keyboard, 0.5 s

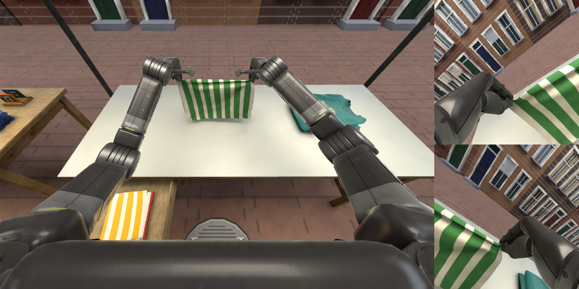R 161 365 643, 0 88 47, -1 -47 88, 0, tips 13 39 125, 23 48 125, 1 51 126, -13 47 122, -27 49 110. L -176 364 642, 0 88 47, 0 47 -88, 0, tips 14 -39 125, 22 -50 126, 3 -49 125, -13 -47 121, -27 -49 109. Base. Head 0 54. Camera 1446, 0 81 58, 100 0 0

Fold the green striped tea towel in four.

R> s1 L> s1
